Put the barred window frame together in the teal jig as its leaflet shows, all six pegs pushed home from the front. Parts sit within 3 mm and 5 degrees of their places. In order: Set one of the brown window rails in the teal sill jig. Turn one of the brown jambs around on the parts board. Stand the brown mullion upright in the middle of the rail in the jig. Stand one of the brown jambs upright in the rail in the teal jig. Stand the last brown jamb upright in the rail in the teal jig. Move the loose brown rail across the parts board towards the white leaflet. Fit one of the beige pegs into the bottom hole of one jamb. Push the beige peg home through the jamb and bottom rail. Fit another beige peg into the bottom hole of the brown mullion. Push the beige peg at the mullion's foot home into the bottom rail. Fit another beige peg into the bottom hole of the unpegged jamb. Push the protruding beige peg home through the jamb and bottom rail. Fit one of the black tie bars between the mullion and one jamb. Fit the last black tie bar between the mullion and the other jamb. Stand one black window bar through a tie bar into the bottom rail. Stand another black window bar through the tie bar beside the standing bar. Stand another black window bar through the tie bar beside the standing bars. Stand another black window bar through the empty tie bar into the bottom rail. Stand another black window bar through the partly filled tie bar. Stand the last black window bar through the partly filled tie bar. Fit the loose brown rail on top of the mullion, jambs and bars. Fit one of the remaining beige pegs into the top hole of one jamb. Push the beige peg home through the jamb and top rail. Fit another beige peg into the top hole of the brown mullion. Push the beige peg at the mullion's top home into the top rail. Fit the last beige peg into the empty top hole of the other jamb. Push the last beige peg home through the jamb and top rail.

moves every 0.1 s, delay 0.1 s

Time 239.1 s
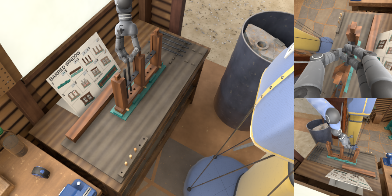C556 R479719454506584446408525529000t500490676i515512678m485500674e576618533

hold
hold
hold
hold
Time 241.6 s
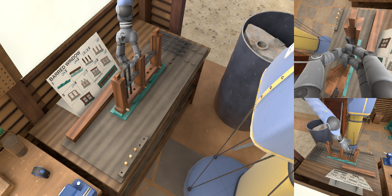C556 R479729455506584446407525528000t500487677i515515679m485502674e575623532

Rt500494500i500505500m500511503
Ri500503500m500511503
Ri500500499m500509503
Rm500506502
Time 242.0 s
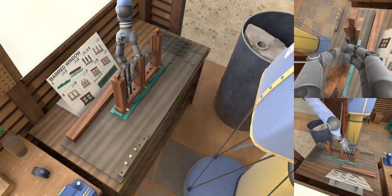C556 R479729455506584446407525528012t500481677i515519678m485512676e575623531

R501496499i500499500
R501488499
R502477499500500501500
R509466502501499505500m500501500e517484512
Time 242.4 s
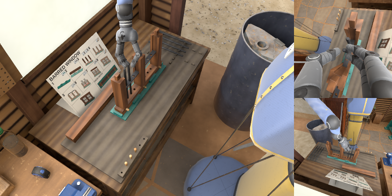C556 R479726455505584446407524529014t500481677i515518678m485517678e575622532

R518462508501498510500e536478521
R528470515502497515500e554481527
R535483518504497519500e564491530
R538492520505496520500e572499526
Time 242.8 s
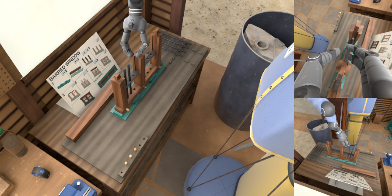C556 R488713460492586449404506526014t500481677i515518678m485517678e590614541

R539499522506496521500e576505523
R539506524508496521500e577508519
R542514526510495521500e581510514
R543519528511495521500e581512508
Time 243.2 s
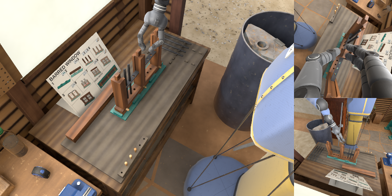C556 R504714471468585458406473518014t500481677i515518678m485517678e623614551

R543526529512496520500
R543533529513496518500
R541537529514496517500
R539539528515497515500
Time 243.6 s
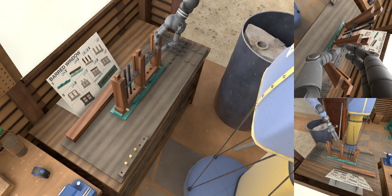C556 R522726485447579471416445504014t500481677i515518678m485517678e656619553

R538540528516498514500
R538540527517498513500
R539540528519498511500
R539540528520498509500
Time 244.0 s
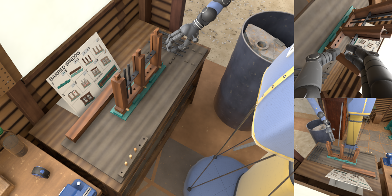C556 R539744498433573487429432485014t500481677i515518678m485517678e679623550

R539540528521499508500
R538540528522500506500
R538540527524501504500e496518499
R538540526525501503500e488524500
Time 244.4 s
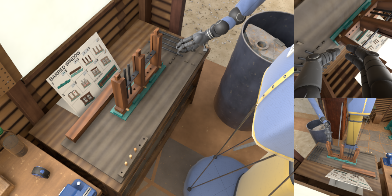C556 R555761512426567508435434462014t500481677i515518678m485517678e687626547

R538539527527502501500e482531500
R538539526527503499500e476539498
R527536524524504498500e472543497
R514534522519503498500e470541496
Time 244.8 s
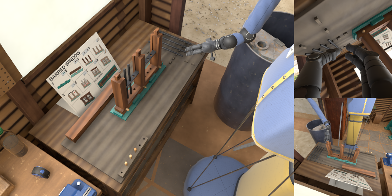C556 R572777525427560534434453441014t500481677i515518678m485517678e681638547

R500527517512502499500e479534495
R491517511506502500500e487522496
R492509504
hold
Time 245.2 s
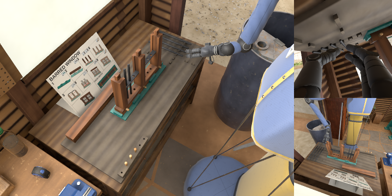C556 R572787532429554545432463437014t500481677i515518678m485517678e673650545

R499499498
hold
R500499499
hold
hold
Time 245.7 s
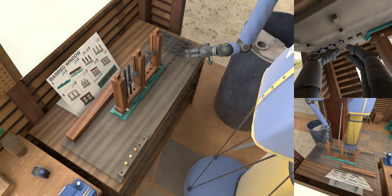C556 R571788532429554545432463437014t500481677i515518678m485517678e671652545

R496506503
R492514508
R487519512
R484519513
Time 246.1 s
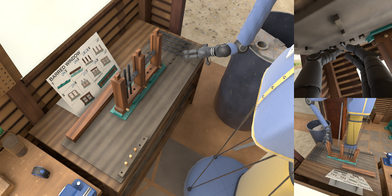C556 R569792535429554545432463437014t500481677i515518678m485517678e669654545

R485515511
R488510507
R494503503
R498499500
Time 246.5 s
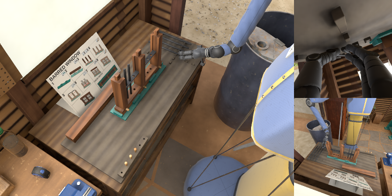C556 R563799540429554545432463437014t500481676i515518678m485517678e664658544

hold
hold
Rt500504500i500495500m500496500
Rt500505500m500495500
Ri500494500
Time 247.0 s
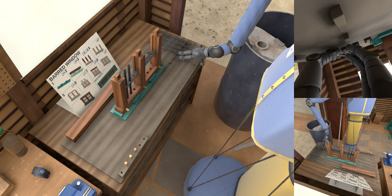C556 R562799540429554545432463437013t500482676i515517678m485517678e664658544

Rt500505500i500494500m500495500
Rt500499500i500499499m500495500
Rt500499500i500500499m500495500
Rt500505498i500494498m500498499
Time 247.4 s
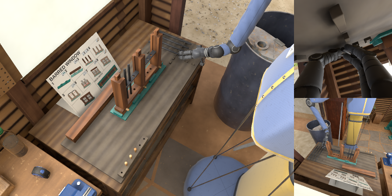C556 R562799540429554545432463437004t500485677i515513679m485511678e664658544

Rt500516494i500487496m500492496
Rt500523489i500481492m500486493
Rt500524488i500478490m500486493
Ri500477489
